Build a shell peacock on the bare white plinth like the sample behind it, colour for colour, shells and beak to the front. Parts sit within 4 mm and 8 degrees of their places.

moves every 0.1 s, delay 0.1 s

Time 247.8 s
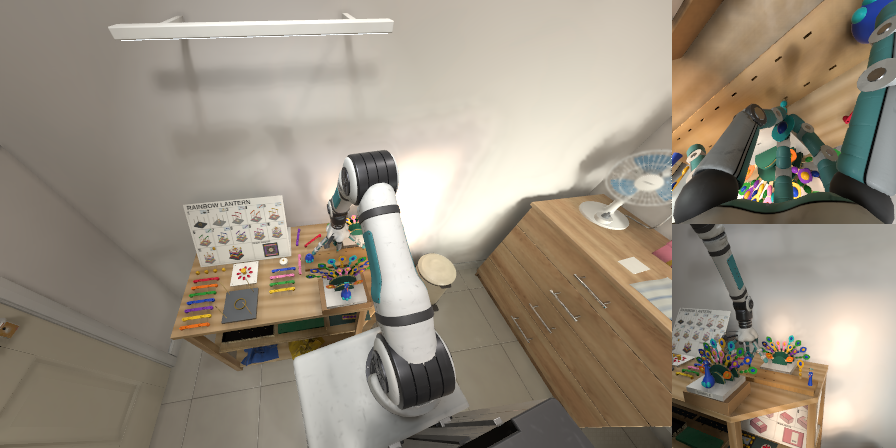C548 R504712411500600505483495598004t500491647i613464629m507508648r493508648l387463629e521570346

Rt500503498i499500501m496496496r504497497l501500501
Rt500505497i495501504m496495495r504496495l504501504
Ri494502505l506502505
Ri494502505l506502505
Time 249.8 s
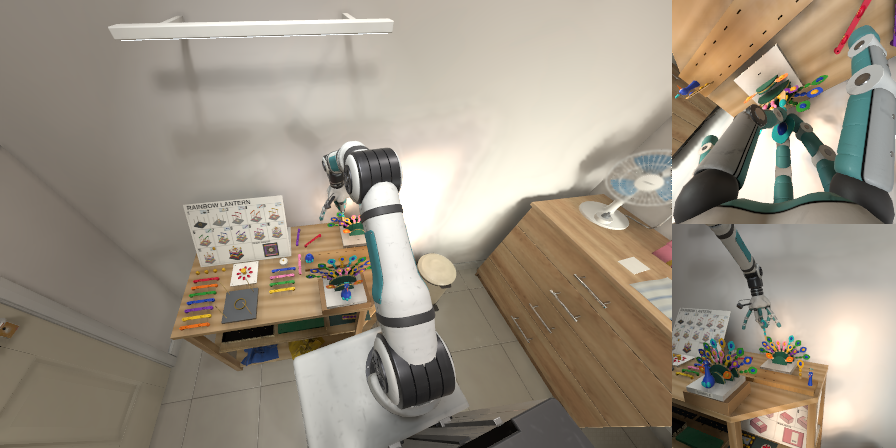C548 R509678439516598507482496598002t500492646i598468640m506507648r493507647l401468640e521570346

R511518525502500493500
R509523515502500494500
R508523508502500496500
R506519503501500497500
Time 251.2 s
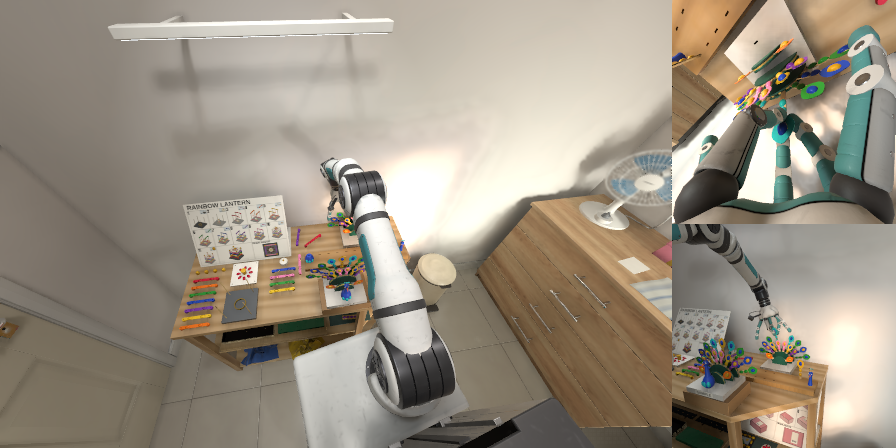C548 R515692452530595510482495598002t500492646i598468640m506507648r493507647l401468640e519588355

R499502498502497499500
R501503498502498499500
R502504499
R503506500
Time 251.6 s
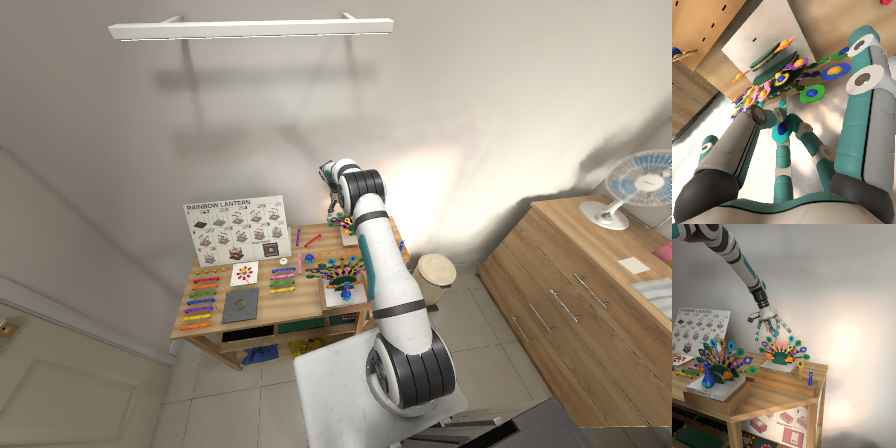C548 R515693451531594514479493597002t500492646i598468640m506507648r493507647l401468640e518587355

hold
hold
hold
hold
hold
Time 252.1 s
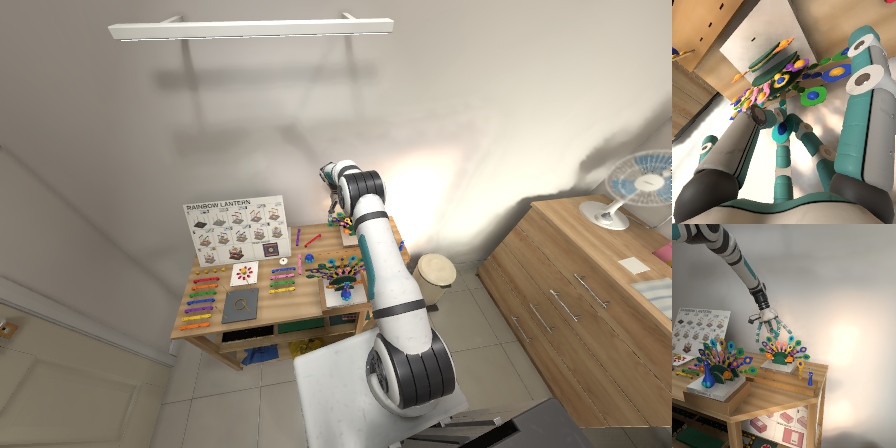C548 R515695452531594514479492597002t500492646i598468640m506507648r493507647l401468640e519588355

R502504499
R504508499501500499500
R505510499
R504509499
hold
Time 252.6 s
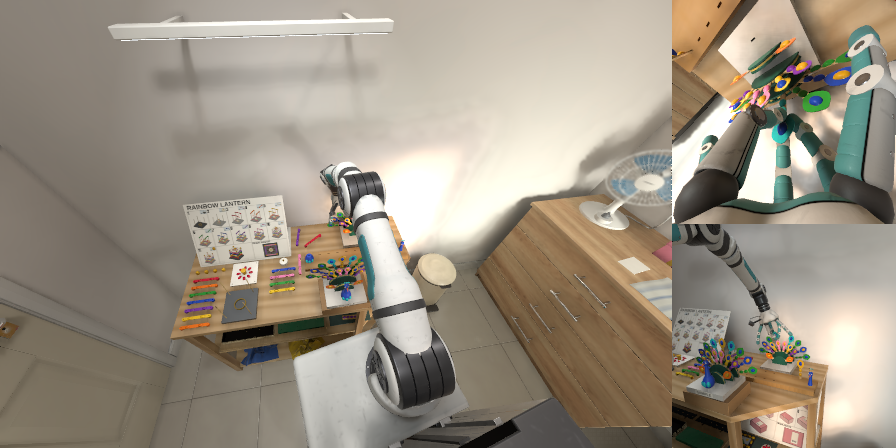C548 R517698452532594515479492597002t500492646i598468640m506507648r493507647l401468640e519590356

R501501500
hold
R501499499
hold
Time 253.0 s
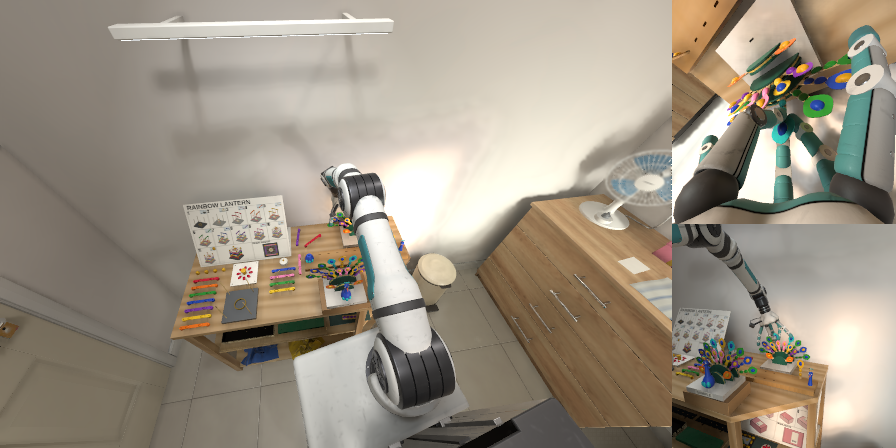C548 R517699452532594515479492597002t500492646i598468640m506507648r493507647l401468640e519591356

hold
Rt500503499m497497498r503497498
Rt500501499m499499499r501499499
Rt500499500m500501500r500501500
Rm500501500r500501500
Rt500499500m500501500r499501500
Rt500499500m501501500
Rt500497500m502502500r498502500
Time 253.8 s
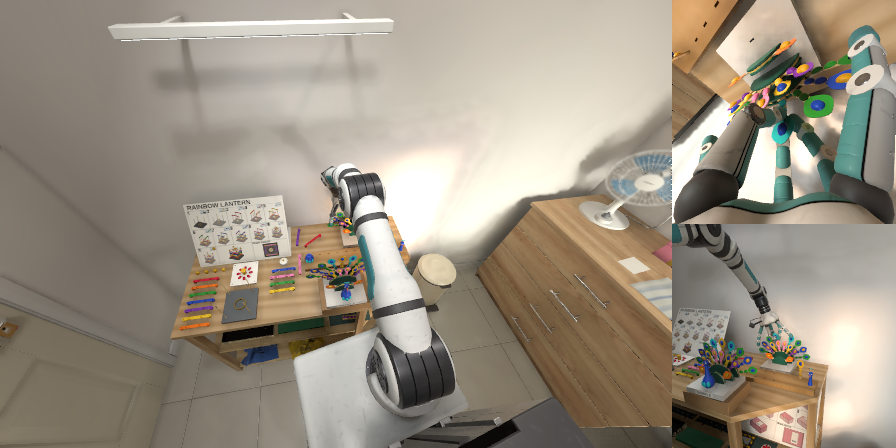C548 R517699452532594515479492597005t500490646i598468640m507508648r492508648l401468640e519590356

Rt500493500i505498497m504506499r497505499l495498497
Rt500492500i510497493m504507499r497507499l491497493
Ri511497492l491497493
Ri509497493l496499496
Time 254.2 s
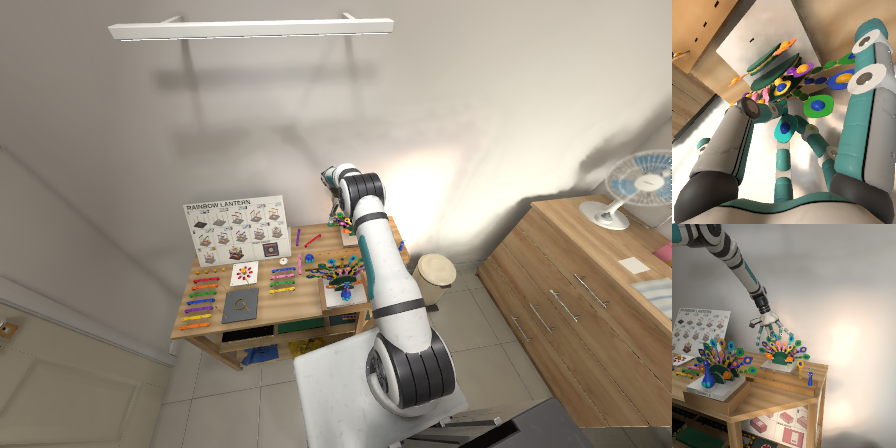C548 R517699452532594515479492597018t500483646i604466636m510513647r490513646l395466636e519590356

Ri506498495
Ri504499497l495499496
hold
hold
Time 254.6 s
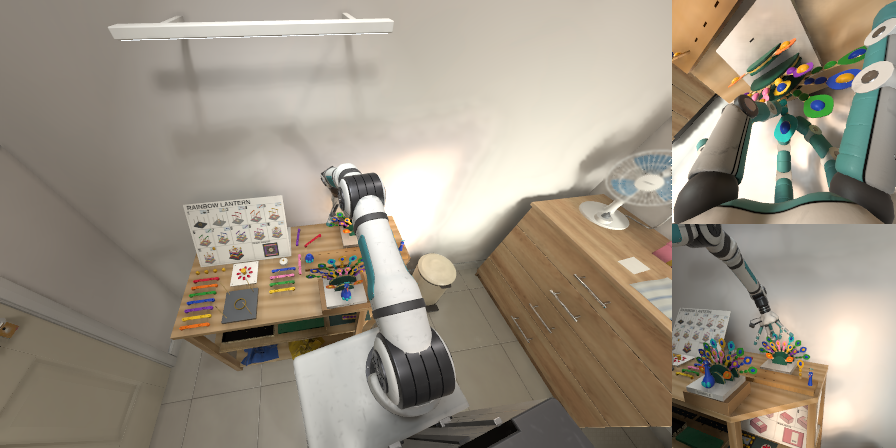C548 R517699452532594515479492597022t500481646i612464630m512515647r489516646l394466635e519590356

R498491498m499500500l496498496
R495482497i501499499l496498496
R492473496
R495470495500500501500
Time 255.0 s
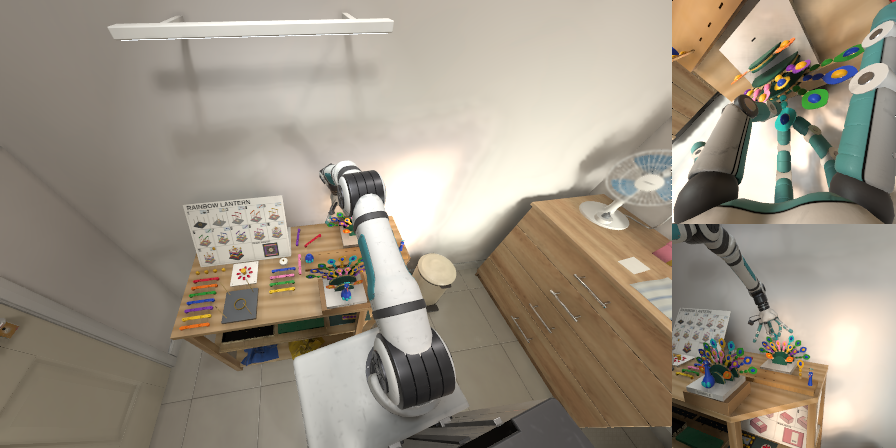C548 R515694451532594515479492597022t500481646i612464630m511516647r489516646l390464632e518588355

R508471491499500502500i501500499
R523477485499500503500
R537483480498501505500
R545488476498501507500
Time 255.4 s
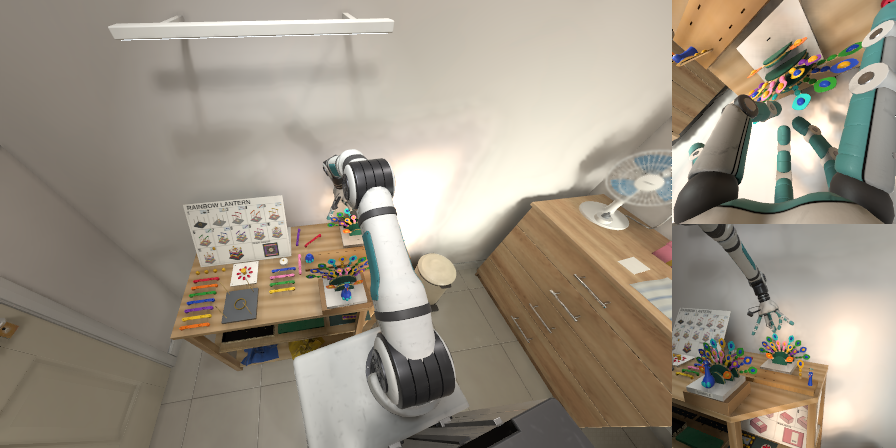C548 R520684447529595514479492597022t500481646i612464630m511516647r489516646l388464630e521578351

R549495475497501508500i502499498
R549500475497500508500
R548506476497501509500
R548510476497501509500
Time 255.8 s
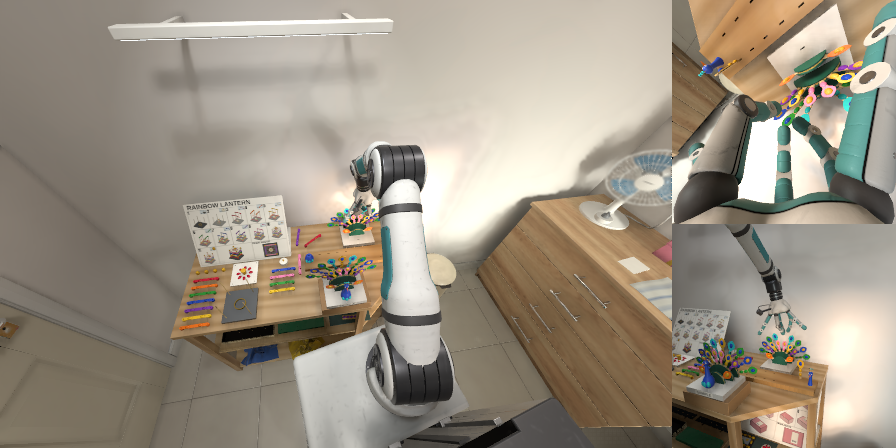C548 R540682437518598510481493598022t500481646i613463629m511516647r489516647l388464630e533566346

R547516476497501509500
R545520477498501508500
R542523478498501507500
R538525480498500506500
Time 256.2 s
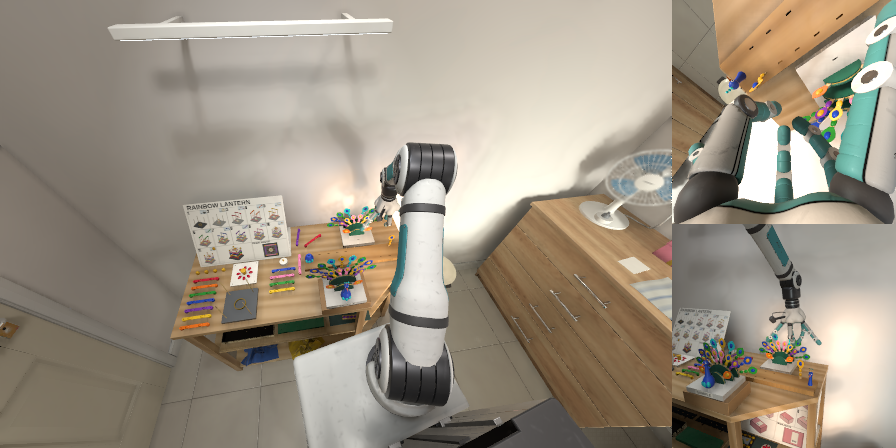C548 R559690428505600506483495598022t500481646i613463629m511516647r489516647l388464630e545564344

R528525485498500504500
R518520490499500503500
R508511495
R503503497
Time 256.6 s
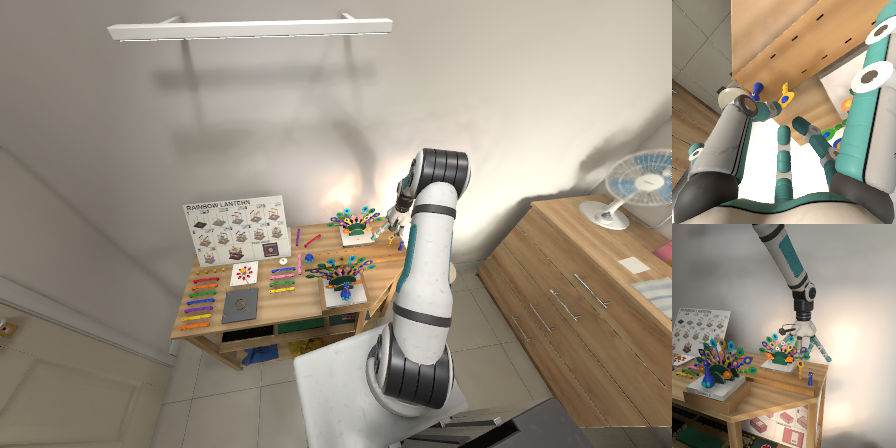C548 R569700422499600504483496598022t500481646i613463629m511515647r489516647l388464630e554568346

hold
hold
hold
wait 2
R497506498500501499500
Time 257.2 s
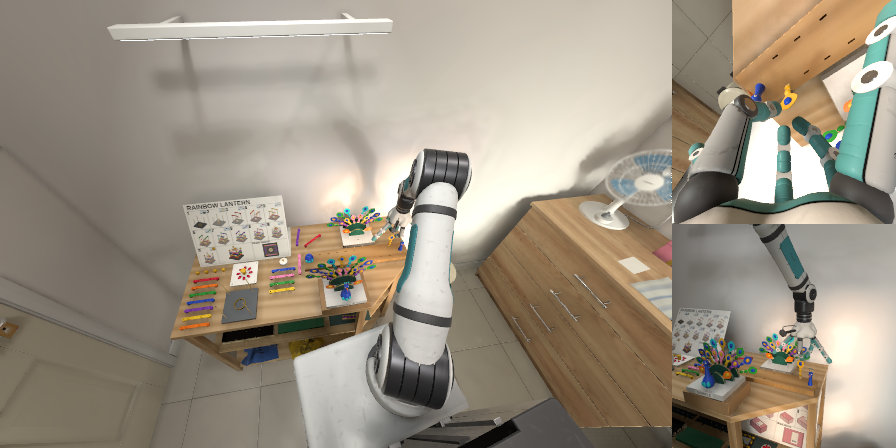C548 R570700422499600504483496598022t500481646i613463629m511515647r489516647l388464630e554569346

R495514497501502499500
R494519497
R496518499
R497518500
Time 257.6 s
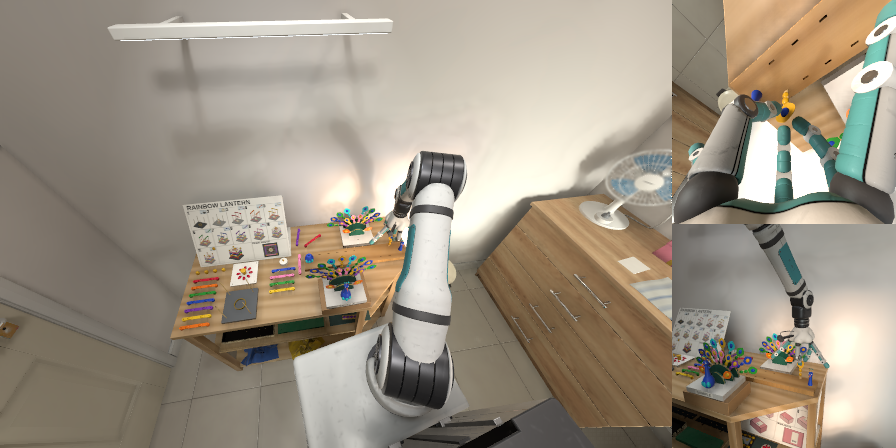C548 R568706422500600505485496599022t500481646i613463629m511516647r489516647l388464630e554571348

R498517500
R498510499
hold
hold
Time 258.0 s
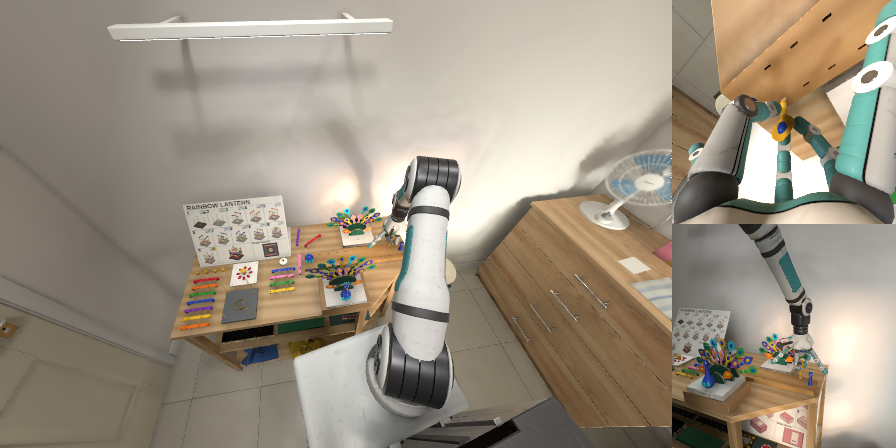C548 R567712422500600505485495599022t500481646i613463629m511516647r489516647l388464630e554575350

Rt500501500m499498500r501499500
Rt500504500m497495500r503496500
hold
Rt500504500m497495499r503496500
Rt500504501m496495500r503496500
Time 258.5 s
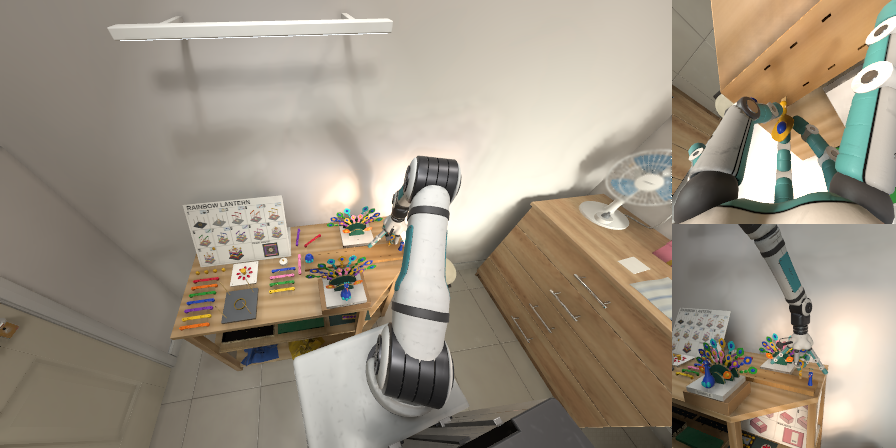C548 R567712422500600505485495599015t500485646i613463629m509512647r491513647l388464630e554575350

Rt500504500m497496500r503496500
Rt500505500m497496500r503495500
Rt500506500m495494502r504495500
Rt500505500r505494501
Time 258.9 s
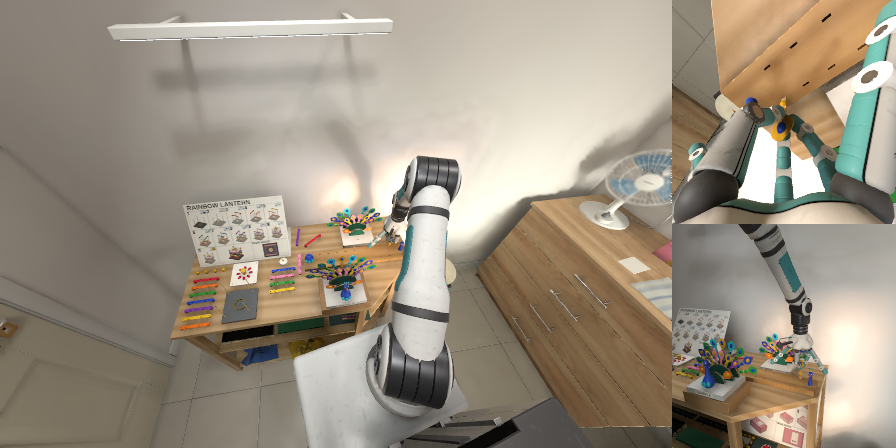C548 R567712422500600505485495599006t500489647i613463629m506508648r493509648l388464630e554575350

Rt500501499m496496497
Rt500504496i498501502m494493493r504495495l501500500
Ri495502504l503501503
Rt500505497i494502505r504497494l504502504
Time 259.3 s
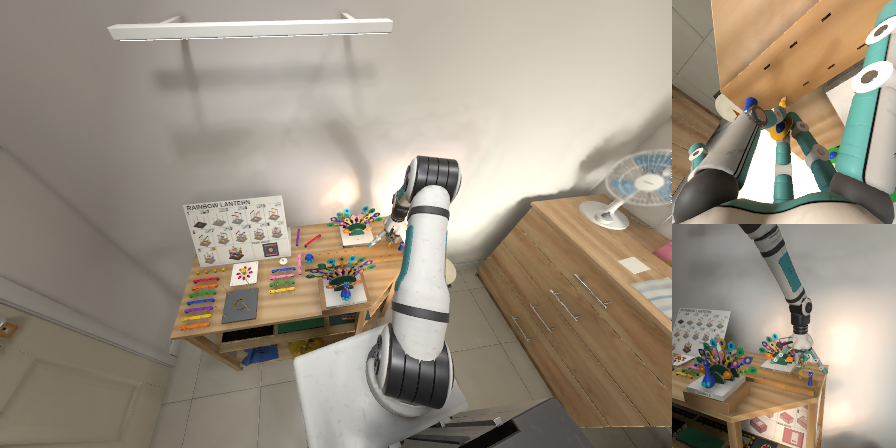C548 R567712422500600505485495599002t500491647i613463629m506505650r494506650l389464631e554575350

Ri494502505l503501503
Ri494502505l503501502
Rt500503499i494502505m495496497r504497498
hold
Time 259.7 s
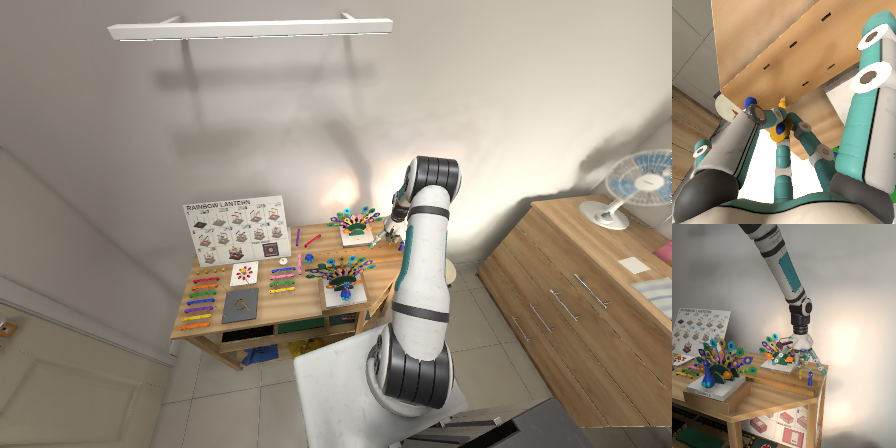C548 R567712422500600505485495599002t500491646i605466635m506506649r493507647l394466636e554575350

R500497499i498501501l503501502
R500489499t500503498i500500499l504501503
R500480499i501500499l503501502
R497470501i501500500
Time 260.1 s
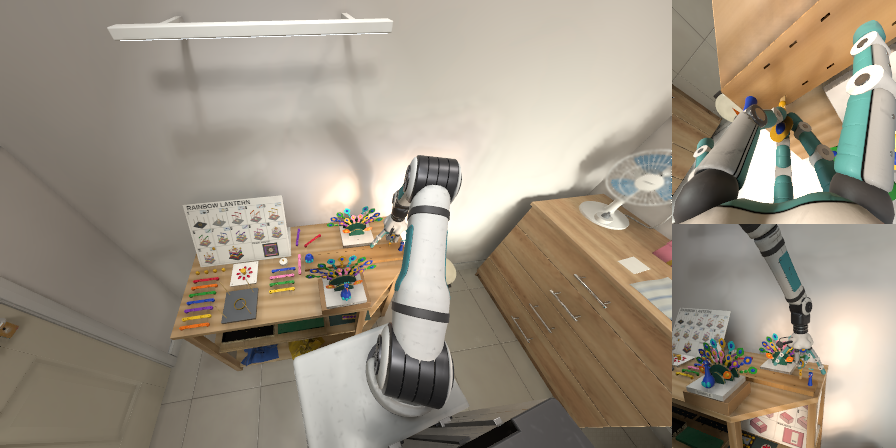C548 R567711422500600505485495599002t500491647i601467638m506506649r493507647l397467637e554574349

R492464504
R486459509i499500501
R481457513i501500499
R477457518i502499498
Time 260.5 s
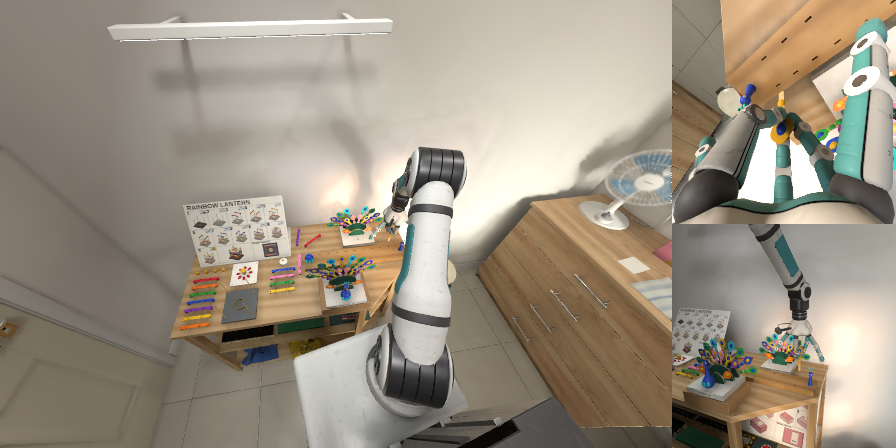C548 R564697424500600505485495599002t500491646i602467638m506506649r493507647l399467638e551567345

R474460520500499500500i501500499
R471465522i499500501
R468469525
R465476527
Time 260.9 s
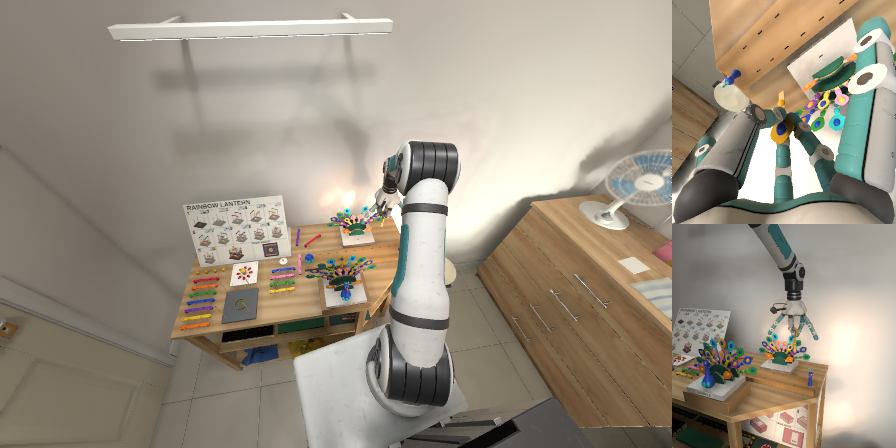C548 R553680432500600505484495599002t500491646i603467637m506506649r493507647l399467638e545563343

R463483529501500501500i501500499
R463496529i502499498
R464507528
R470519523i499500500
